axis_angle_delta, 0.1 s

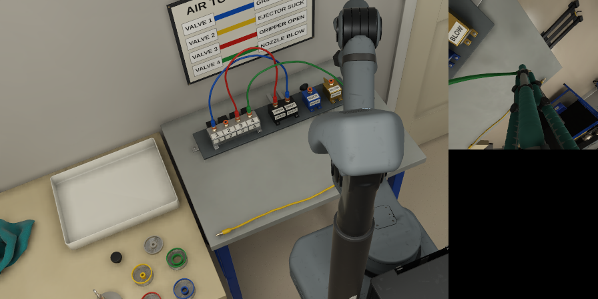R 551 -246 104, -16 -14 -98, 1 -99 14, 15. Base. Camera -339 367 1403, 57 -11 -81, -35 -93 -13

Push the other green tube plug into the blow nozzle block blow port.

position: 1.5 0.5 1.3; rotation: 0.50 -0.86 -0.11 9.6; gripper: 0.6
base: 0.0 0.0 0.0
